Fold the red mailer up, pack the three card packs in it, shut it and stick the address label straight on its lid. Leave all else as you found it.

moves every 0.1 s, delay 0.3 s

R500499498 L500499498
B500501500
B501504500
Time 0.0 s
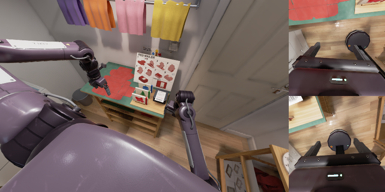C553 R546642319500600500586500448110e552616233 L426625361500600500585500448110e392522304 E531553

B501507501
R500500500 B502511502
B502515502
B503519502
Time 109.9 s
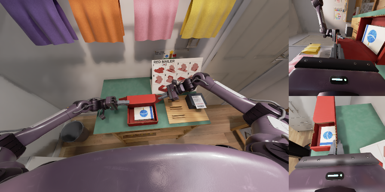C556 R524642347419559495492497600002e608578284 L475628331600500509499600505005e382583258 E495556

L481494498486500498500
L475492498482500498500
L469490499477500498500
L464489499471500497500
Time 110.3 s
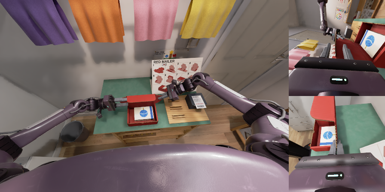C556 R524642347419559495491497600002e607578284 L471626330600500509501599487040e380582256 E495556

L460488501467500496500
L462489503466500497500
L477498506470497504500
L494508508475494512500
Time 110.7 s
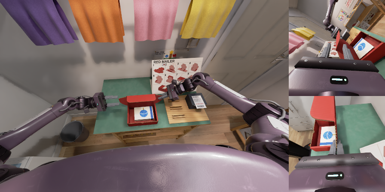C556 R524642347419559495491497600002e608578284 L456622331600500510505586450040e377579253 E495556

L501512508477493515500
L501512508477493515500
L500512508477493516500
L500512508477492516500
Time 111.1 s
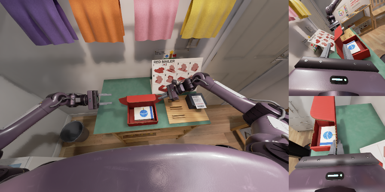C556 R524642347419559495491497600002e608578284 L448623334598515514503557418040e375575251 E495556

L500513506477492516500
L501513506478493515500
L507514505483495511500
L514515503489497508500
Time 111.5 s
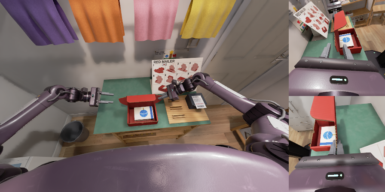C556 R524642347419559495491497600002e608578284 L448629338589543514504525403040e375574254 E495556

L518515502495499504500
L521515501
L522515501500500500500
L520513501
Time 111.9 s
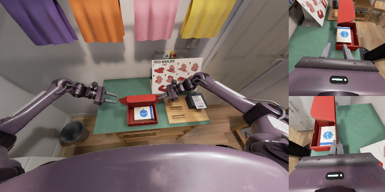C556 R524642347419559494491498600002e608578283 L452635340581558509508503400040e379575262 E495556

L512508500
hold
hold
hold
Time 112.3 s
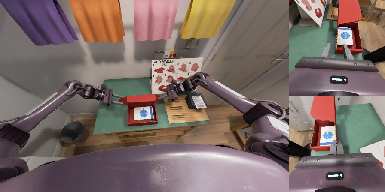C556 R524642347419559495491497600002e608578283 L460642341581558508508502400040e383580265 E495556

R500499499500500500507 L500499498500500500497
hold
hold
L500500499500500500497
hold
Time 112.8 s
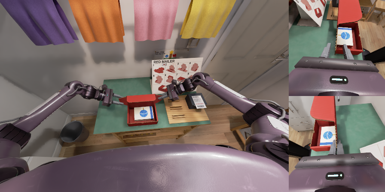C556 R524642347419559494491498600002e608578284 L461642341581558508508503400039e384581265 E495556

L501499499500500500497
hold
L500499499500500500497
hold
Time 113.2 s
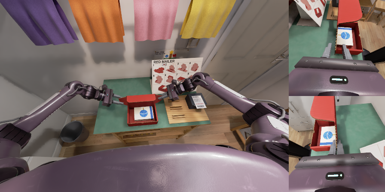C556 R524642347419559494491498600002e607578284 L461642341581559508508502400030e384581266 E495556

L500499499501500500497
hold
L500499498500500500497
hold
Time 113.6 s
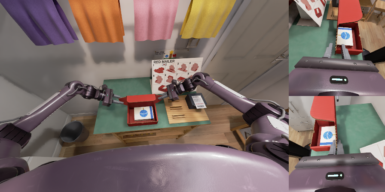C556 R524642347419559494491498600003e607578284 L461642341581559508508502400024e384581266 E495556

L500499499500500500497
hold
L500500499500500500497
hold
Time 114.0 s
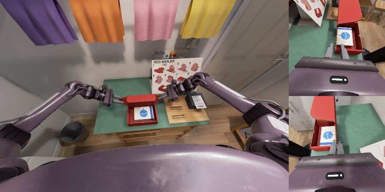C556 R524642347419559494491498600003e607578284 L461642341581558508508503400018e383581265 E495556

L500499498500500500497
hold
L500499499500500500497
hold
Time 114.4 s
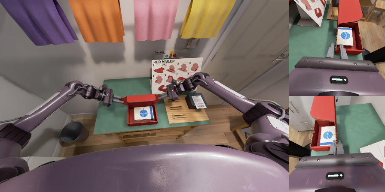C556 R524642347419559494491498600003e607578284 L461642341581559508508503400012e384581266 E495556

L500499499500500500497
hold
L500500498500500500497
hold
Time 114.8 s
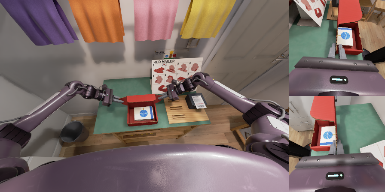C556 R524642347419559494491498600003e607578284 L461642341581559508508502400004e384581266 E495556

hold
R500499497500504500500 L500500497500496500507
R500500495500511500500 L501500495500489500500
R500500493501516500507 L501500494501484500500
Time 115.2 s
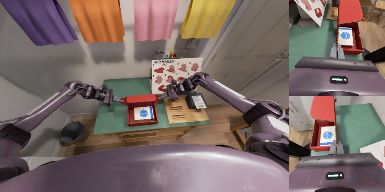C556 R524642347419559494491497600003e607578284 L461642341581559508508502400002e384581266 E495556

R500500493500517501500 L501501493501482500500
R500500494499517501500 L502501494500482500500e491498476
R499500495500518501500 L502501496499482499500
R498500496500518501500 L502501496499482499500
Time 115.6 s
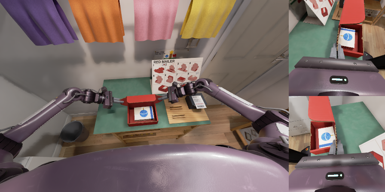C556 R524642346420559509509497600003e612579276 L461642340578558523526503403002e380581258 E495556

R498500495499517500500 L502501496500482500500
R498500495499517500500 L503501496500482500500
R497500495500518501500 L503501496499482499500
R496500495500517501500 L503501496499482499500
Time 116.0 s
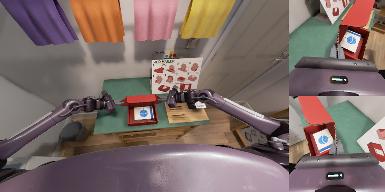C556 R523642344424558531535497593003e617578266 L462642338570557543551503414002e376580247 E495556

R496500495500517501500 L503501497500482500500
R496500496500517501500 L504501497500482500500
R496500496500516501500 L504501497500482499500
R495500496500516501500 L504501497500483499500
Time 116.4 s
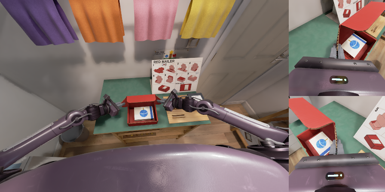C556 R522642343435557550559497580003e620577259 L463642337556557560572502431002e376581240 E495556

R495500496500517501500 L504500498500483499500
R494500497500517501500 L504500498500482499500
R494500497500517501500 L504500499500482499500
R494500497500517501500e481526495 L505500499500482499500
